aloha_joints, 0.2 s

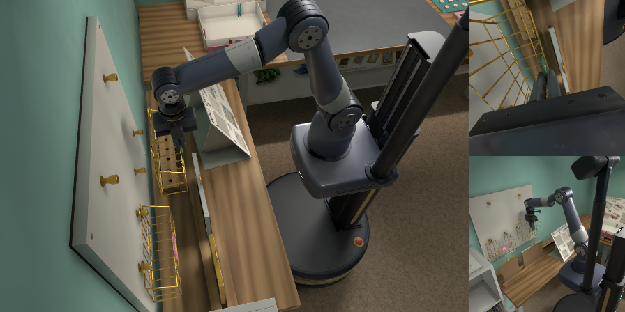R joints -4 34 69 0 77 -87, 556 33 341, -1 1 -100, -100 -1 1, 6. Torso joints 514. Base. Camera 525 661 1136, -12 -57 -81, -98 20 0
[-0.063, 0.586, 1.210, 0.007, 1.351, -1.514, 0.05, 0.514, 0.000, 0.000, 0.000]

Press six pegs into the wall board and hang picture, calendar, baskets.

[-0.048, 0.631, 1.151, 0.004, 1.358, -1.529, 0.00, 0.514, 0.000, 0.000, 0.000]
